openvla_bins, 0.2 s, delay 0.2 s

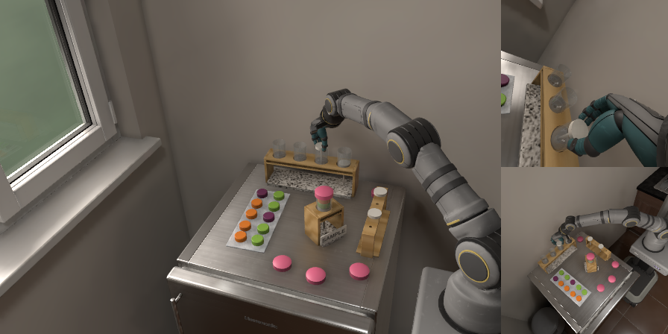R 215 -70 1429, 12 81 57, -33 -51 80, 34, tips 13 16 105, 18 61 105, 3 62 105. Base. Camera 906, -8 -83 -55

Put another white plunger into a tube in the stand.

136 128 108 125 111 118 144 128 127 128 128 128 128 128 129 128 128 128 128
